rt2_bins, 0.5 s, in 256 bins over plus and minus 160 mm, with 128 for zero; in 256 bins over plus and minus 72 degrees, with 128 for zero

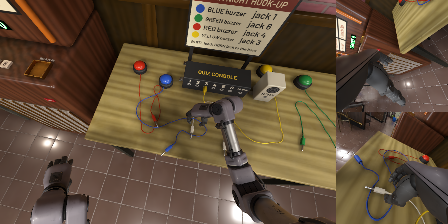R 444 -213 67, -15 7 -99, 61 79 -3, 37, tips 15 21 124, 23 73 125, 5 73 125, -11 40 66, -27 38 59. L 329 377 131, 4 40 -92, -100 7 -2, 96, tips 15 12 123, 26 -105 124, 5 -106 125, -16 -106 122, -40 -102 103. Base. Camera 217 -14 819, 39 -9 -92, -24 -97 0

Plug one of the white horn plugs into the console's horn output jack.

0 118 136 111 130 127 145 157 128 128 128 128 128 128 128 128 128 128 128 128 128 128 128 128 128 128 128 128 128 0 128 128 128 128 128 128 128 128 128 128 128 128 128 128 128 128 128 128
